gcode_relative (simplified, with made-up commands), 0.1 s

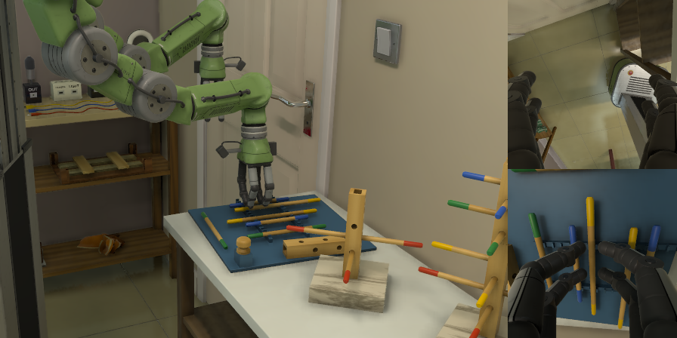R 451 130 68, 5 -13 -99, -34 93 -14, 13, tips 19 -15 147, 18 15 147, -18 15 147, -18 -15 146. L 332 477 188, 0 0 -100, 13 -99 0, 126, tips 18 74 147, 18 -74 147, -18 -74 147, -18 74 147. Base. Camera 414 -1392 712, 2 94 -35, 100 -1 3

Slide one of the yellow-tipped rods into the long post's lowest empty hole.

T1 G91 G1 X0.1 Y-1.4 Z-7.4 A0.0 B0.0 C0.0 S13.6
